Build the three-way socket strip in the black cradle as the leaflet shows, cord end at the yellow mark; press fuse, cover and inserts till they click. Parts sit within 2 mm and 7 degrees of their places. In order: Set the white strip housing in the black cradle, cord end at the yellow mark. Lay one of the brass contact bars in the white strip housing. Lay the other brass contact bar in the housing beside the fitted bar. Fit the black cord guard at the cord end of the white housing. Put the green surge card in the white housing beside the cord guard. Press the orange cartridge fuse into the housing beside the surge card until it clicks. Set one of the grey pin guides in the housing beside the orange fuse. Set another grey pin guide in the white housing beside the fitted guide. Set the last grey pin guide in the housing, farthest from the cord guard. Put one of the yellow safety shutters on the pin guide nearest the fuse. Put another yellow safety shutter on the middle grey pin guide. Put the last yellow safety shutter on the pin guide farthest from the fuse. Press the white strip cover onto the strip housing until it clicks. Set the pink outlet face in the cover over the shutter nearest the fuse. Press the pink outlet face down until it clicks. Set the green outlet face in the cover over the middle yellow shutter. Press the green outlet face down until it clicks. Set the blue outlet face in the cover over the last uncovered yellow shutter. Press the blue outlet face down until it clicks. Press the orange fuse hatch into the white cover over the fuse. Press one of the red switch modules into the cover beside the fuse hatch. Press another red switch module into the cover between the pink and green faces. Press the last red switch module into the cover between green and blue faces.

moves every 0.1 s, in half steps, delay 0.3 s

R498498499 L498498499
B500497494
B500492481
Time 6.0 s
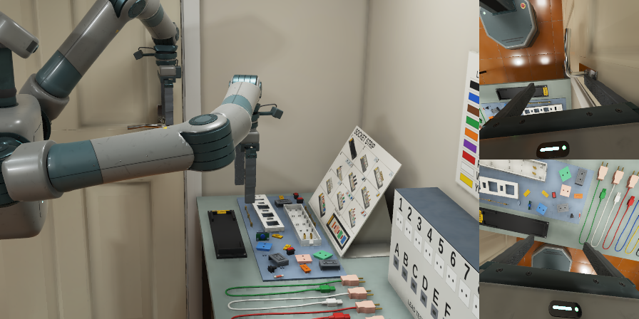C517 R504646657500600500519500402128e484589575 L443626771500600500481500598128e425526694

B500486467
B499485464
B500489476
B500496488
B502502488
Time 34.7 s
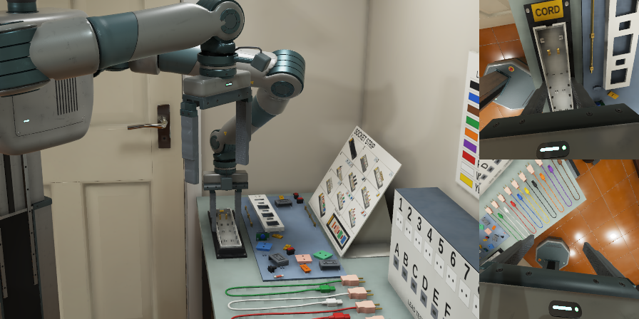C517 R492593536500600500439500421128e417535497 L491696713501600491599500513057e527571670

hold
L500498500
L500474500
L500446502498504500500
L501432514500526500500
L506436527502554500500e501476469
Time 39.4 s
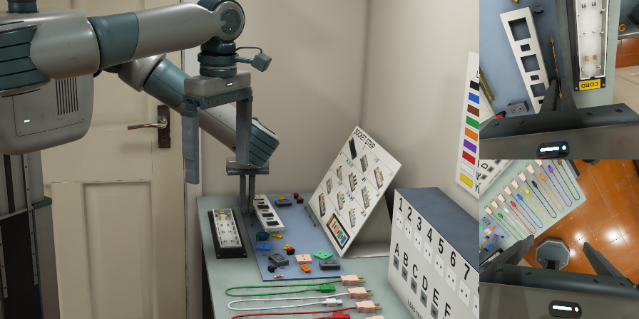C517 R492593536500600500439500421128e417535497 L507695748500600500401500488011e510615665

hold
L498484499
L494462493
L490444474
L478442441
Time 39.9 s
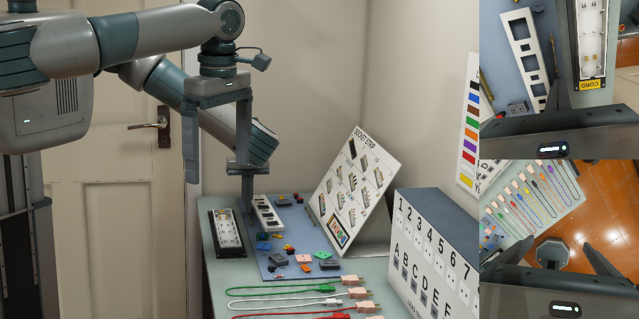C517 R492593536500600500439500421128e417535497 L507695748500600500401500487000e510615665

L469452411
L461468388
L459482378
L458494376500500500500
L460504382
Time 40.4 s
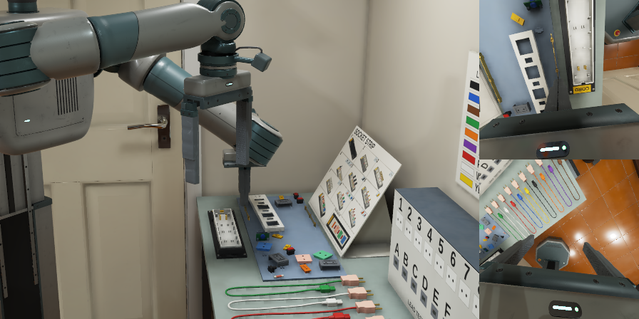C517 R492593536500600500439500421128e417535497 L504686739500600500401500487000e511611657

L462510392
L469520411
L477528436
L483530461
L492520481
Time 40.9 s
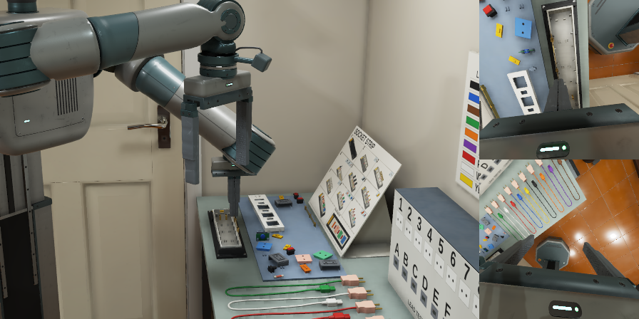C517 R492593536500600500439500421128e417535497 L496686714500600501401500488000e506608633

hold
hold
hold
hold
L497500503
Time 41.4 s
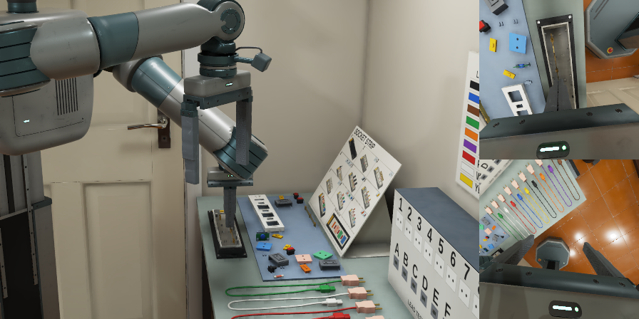C517 R492593536500600500439500421128e417535497 L494690708500600500401500488000e501609625

L497504505
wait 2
L498502500
L498504500
L498508500
L498508500
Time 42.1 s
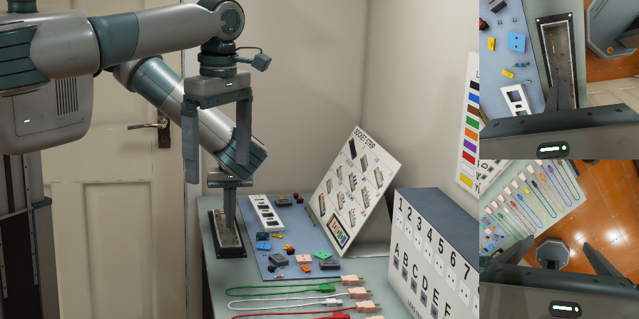C517 R492593536500600500439500421128e417535497 L494691708500600500401500488000e501610626

hold
hold
hold
hold
L498500500
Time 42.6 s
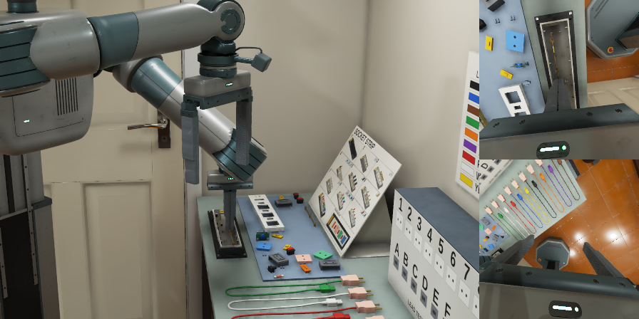C517 R492593536500600500439500421128e417535497 L494693708500600500401500488000e500611626

L498502500
L498504500
L498506500
hold
hold
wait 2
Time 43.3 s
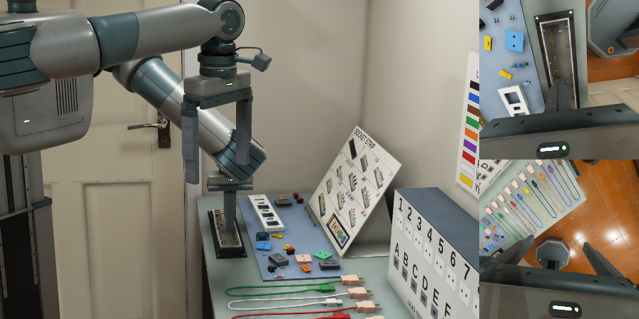C517 R492593536500600500439500421128e417535497 L494694708500600500401500488000e500611626

L496502501500500500510
L496502501500500500508
hold
L498502500
L498494500
L498478500
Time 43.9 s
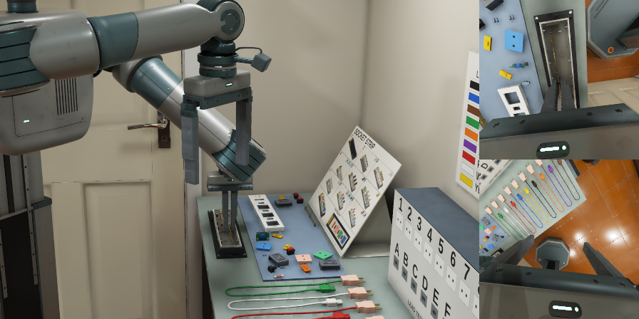C517 R492593536500600500439500421128e417535497 L494694708500600500401500487006e500611626

L510464508
L534452523
L563458543
L591470563
L608482575
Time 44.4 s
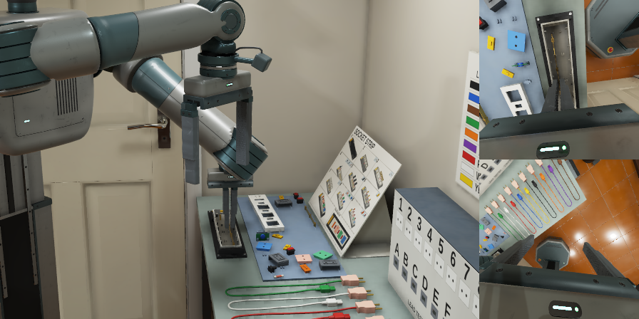C517 R492593536500600500439500421128e417535497 L495690709500600500401500487006e501610626

L618490581
L620494583
L620496583
L620496583
L620496583
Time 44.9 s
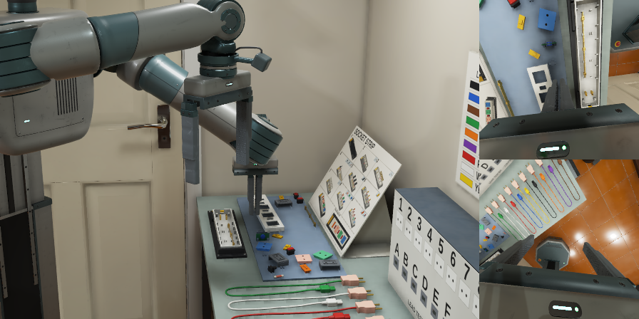C517 R492593536500600500439500421128e417535497 L514686722499600500401499487006e510604638

L618498581
L615498578
L605502570
L588506559
L563506543
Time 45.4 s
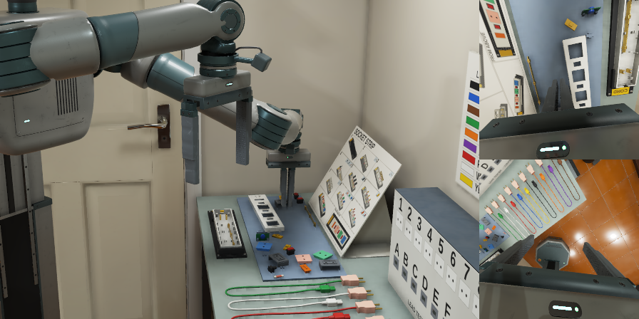C517 R492593536500600500439500421128e417535497 L539686739499600500401499487006e517601658

hold
L512500507
hold
hold
hold
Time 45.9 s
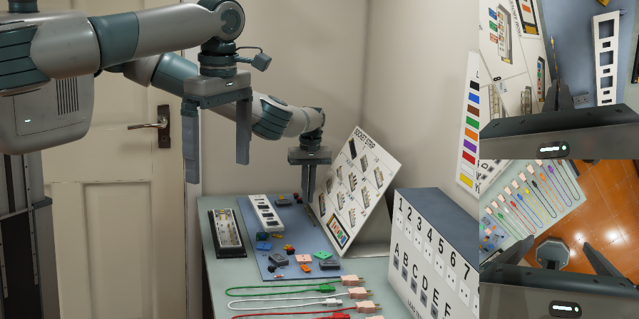C517 R492593536500600500439500421128e417535497 L554687749499600500401499487006e518600675

L498508500500502498505
L500516500
L500524498
L500526498500500500500
L498526499
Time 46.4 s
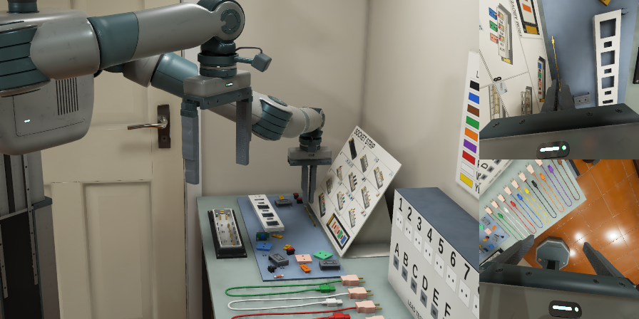C517 R492593536500600500439500421128e417535497 L555688749500600500401500488011e518600675

L498524499
L496520501
L496512501
hold
hold
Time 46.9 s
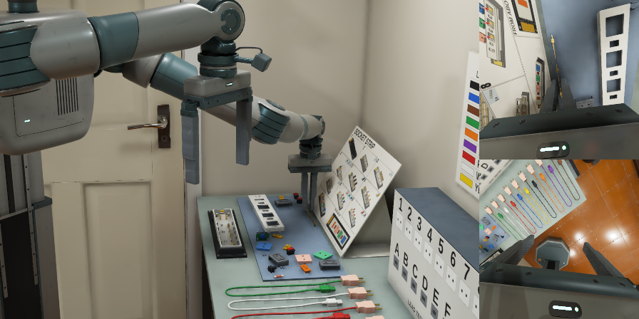C517 R492593536500600500439500421128e417535497 L555694749500600500401500488011e517603677

L498498499
hold
hold
L498498500500500500489
hold
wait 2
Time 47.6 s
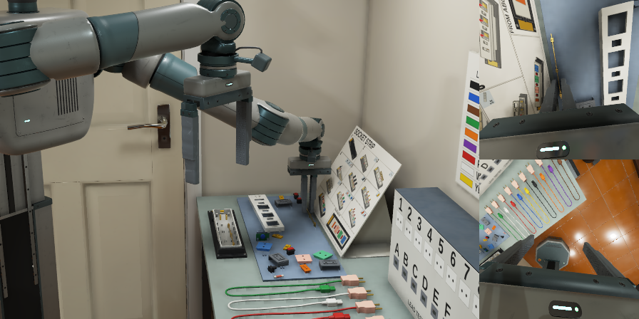C517 R492593536500600500439500421128e417535497 L555695749500600500401500488011e516604677

L496484499
L491460496
L471444482e514472456
L442440464
L413452445
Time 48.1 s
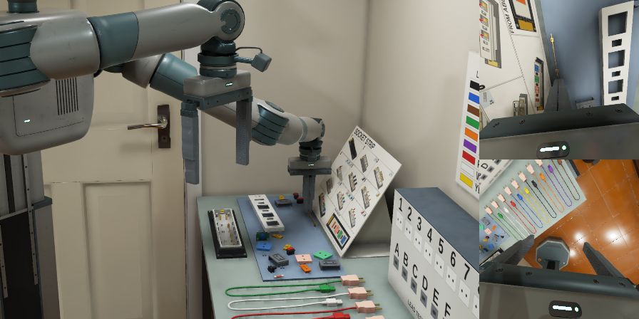C517 R492593536500600500439500421128e417535497 L555695749500600500401500488000e516604677

L396468434
L387482430
L385492429
L382496427
L382498427
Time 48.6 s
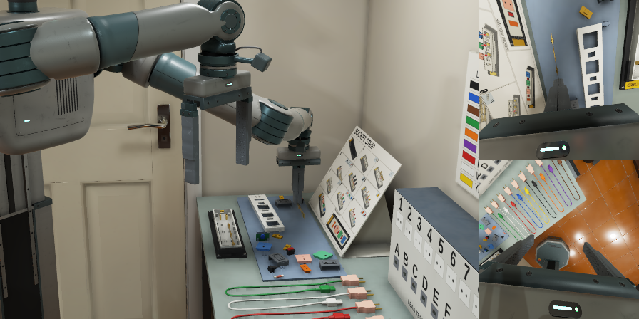C517 R492593536500600500439500421128e417535497 L546686744501600500401501488000e518600663

L380498428
L380500428
L382500427
L382502427
L387504432
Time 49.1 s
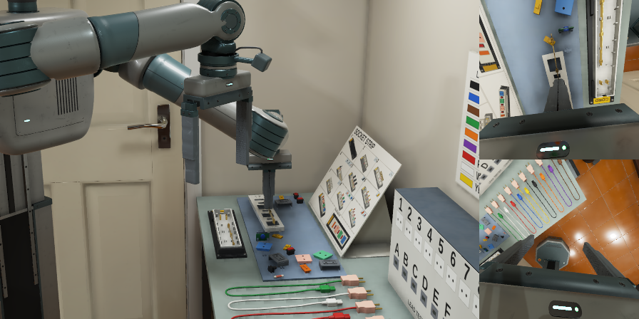C517 R492593536500600500439500421128e417535497 L520684727501600500401501488000e513603644

L395510437
L414520448
L438530463
L460530479
L479520489
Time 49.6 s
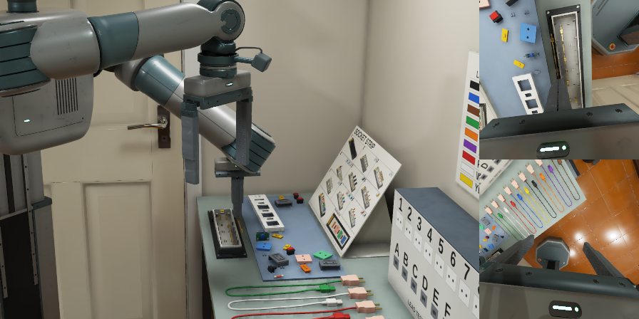C517 R492593536500600500439500421128e417535497 L499685714501600500401501488000e504607629

hold
hold
hold
hold
L498502500
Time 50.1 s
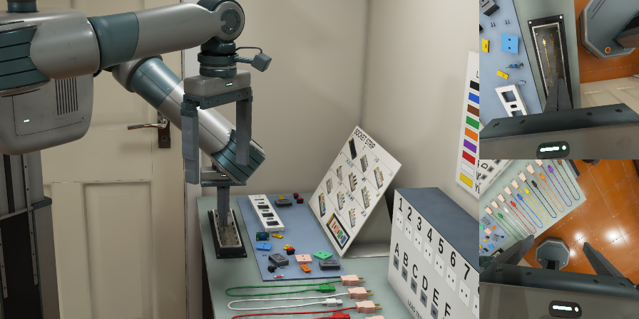C517 R492593536500600500439500421128e417535497 L489690708500600500401500488000e499611625

L500504500
L498508500
L498508500
L498508500
L498506500
L498504500
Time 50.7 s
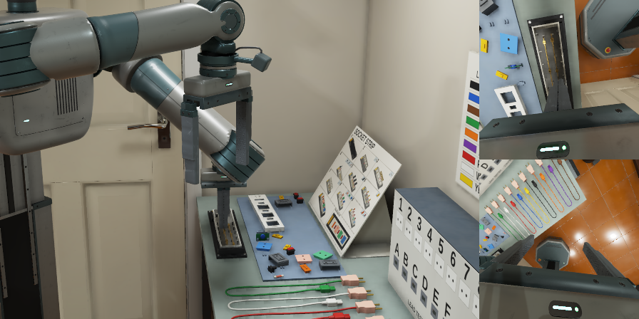C517 R492593536500600500439500421128e417535497 L489691708500600500401500488000e499611625

hold
hold
hold
L498500500
L498502500
L498504500
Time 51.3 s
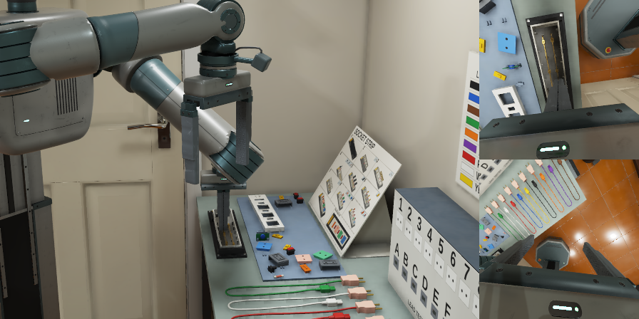C517 R492593536500600500439500421128e417535497 L489693708500600500401500488000e499612625

L498506500
hold
hold
hold
L498502500500500500510
L498502500500500500508
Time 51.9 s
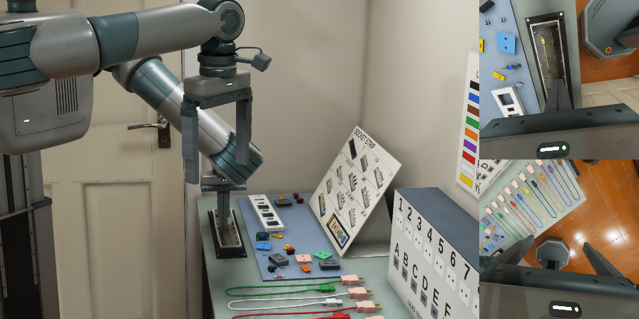C517 R492593536500600500439500421128e417535497 L489694708500600500401500488000e498613625

hold
hold
L498492499
L498472499
L498450499
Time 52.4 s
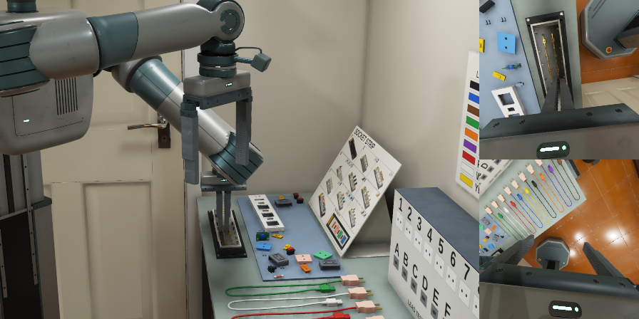C517 R492593536500600500439500421128e417535497 L489694708500600500401500488006e498613625

L498430500
L496426501
L498430500
L496448501
L498468500
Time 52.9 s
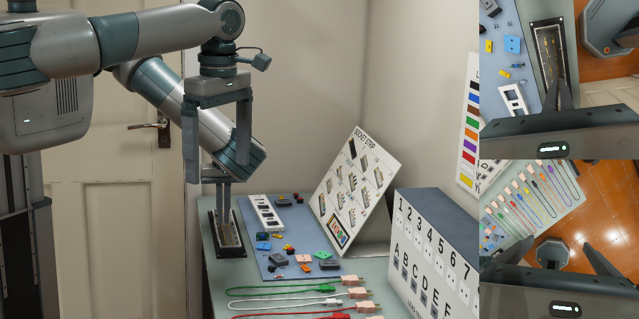C517 R492593536500600500439500421128e417535497 L489686708500600500401500488006e500610625

hold
hold
hold
hold
B498500496
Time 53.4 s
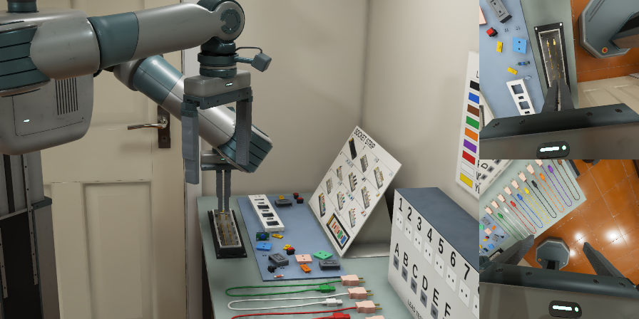C517 R492593536500600500439500421128e417535497 L489678708500600500401500488006e503605625

B492502484
B483505467
B474508451
B468510439
B464511431
B463512428
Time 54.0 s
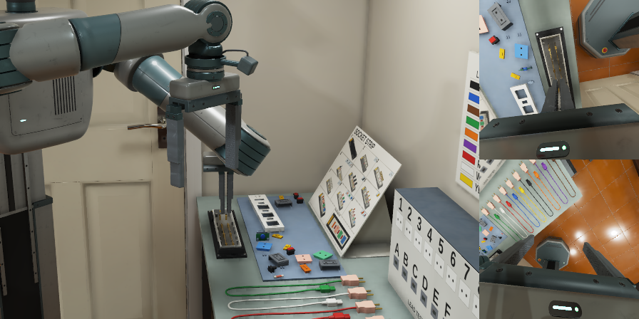C517 R486593533499600500435500424128e409535498 L491678705500600500400500493006e501605622

B464511431
B469510438
B475508450
B483505465
B491502482
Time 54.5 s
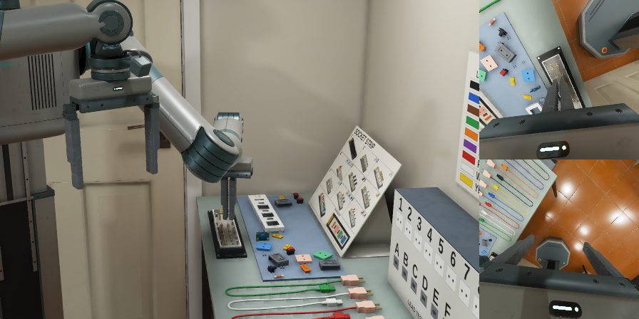C517 R445592525500600500418500443128e366535508 L494678690500600500402500518006e485605608

hold
hold
hold
hold
hold
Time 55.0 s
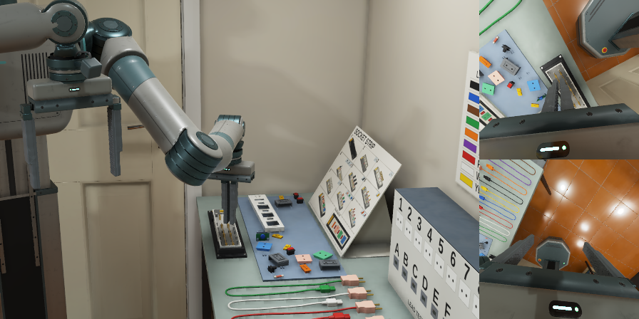C517 R432593524500600500413500450128e348535517 L494678684500600500404500527006e476605602

L510502483500488500518
L530508460500474500500
L552514432500454500500
L565518417500436500500
R498500500 L573520407500420498500
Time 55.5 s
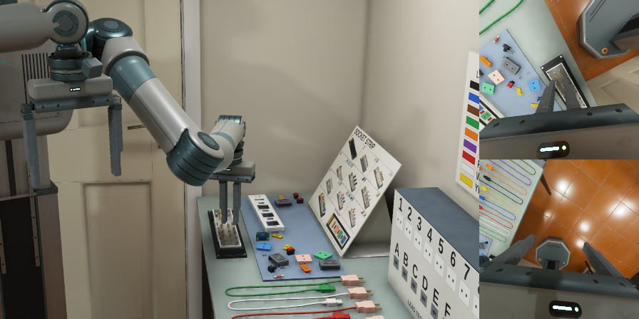C517 R432592524500600500413500450128e348535516 L495678684500600500403500526021e476605602

L576522404500412498500
L574520406500412498500
L570518412500420498500
L560516422500436498500
L549512437500454498500
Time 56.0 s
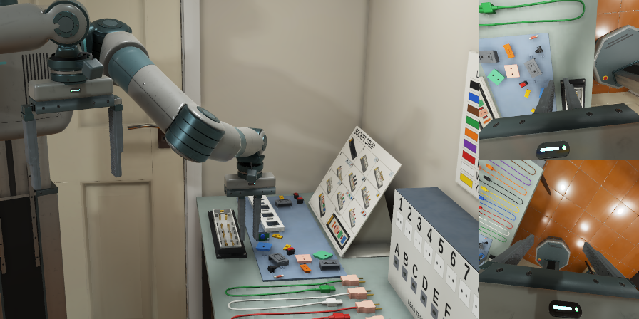C517 R432593524500600500413500450128e348535516 L507682667500600500402500481024e477589594

L530508460500472500500
hold
hold
L498498500
hold
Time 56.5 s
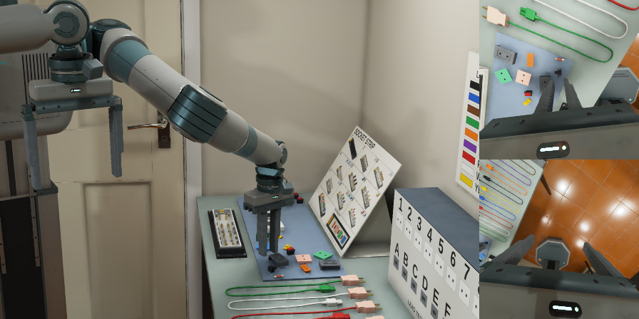C517 R432593524500600500413500450128e348535516 L520686652500600500420500441024e478578591

hold
L504498493500516498504
L509500488500530500500
L509500488500530500500
L504498493
hold
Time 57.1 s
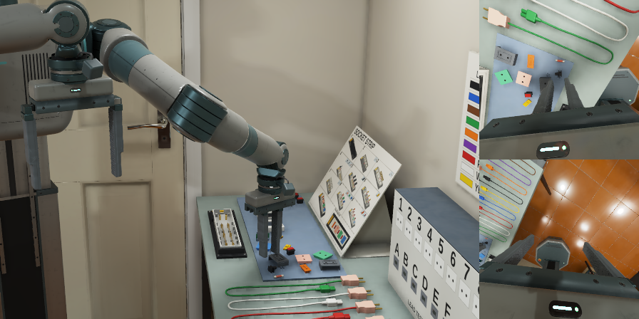C517 R432593524500600500413500450128e348535516 L521686651500600500418500443028e478577591

hold
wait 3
L501508496500502498500
L504520491
L505530488500504500500
L504534491
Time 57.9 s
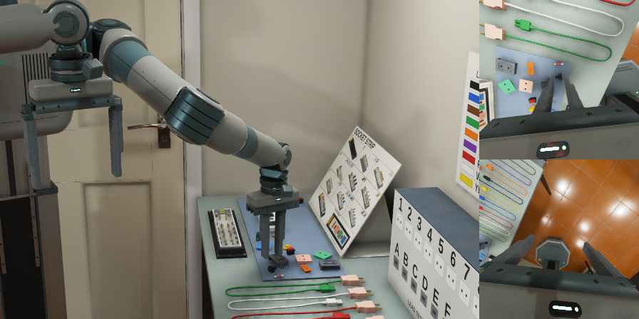C517 R432593524500600500413500450128e348535516 L522686649500600500412500452028e477579590

L501532496500502500500
L500530500
L498520500
L498514500
hold
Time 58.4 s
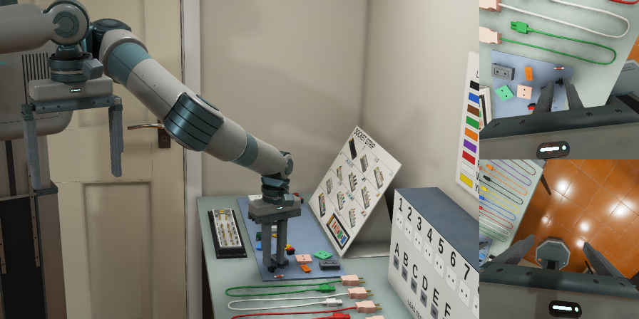C517 R432593524500600500413500450128e348535516 L523692647500600500411500454028e476582591

hold
hold
hold
L498498500500500500485
hold
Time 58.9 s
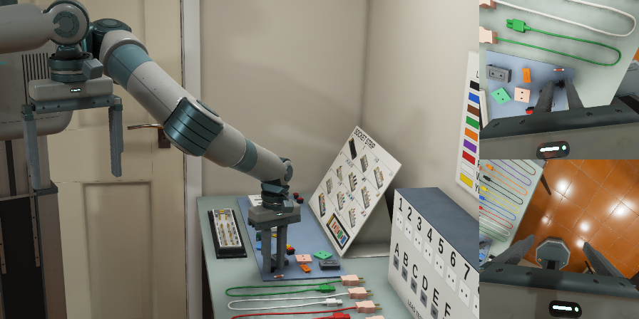C517 R432593524500600500413500450128e348535516 L523695647500600500411500454028e476585592

hold
hold
L499488502
L499474502
L493456512500496500500
L485442532500492500500
